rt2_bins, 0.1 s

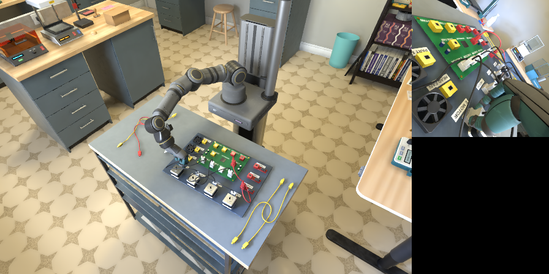R 603 95 893, 10 2 -99, -13 99 0, 3, tips 12 30 104, 13 54 105, 5 38 53. Base. Camera 1014 614 1758, -51 -45 -73, -62 78 -5

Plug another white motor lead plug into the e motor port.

0 128 128 128 128 128 128 255 128 128 128 128 128 128 128 128 128 128 128 128
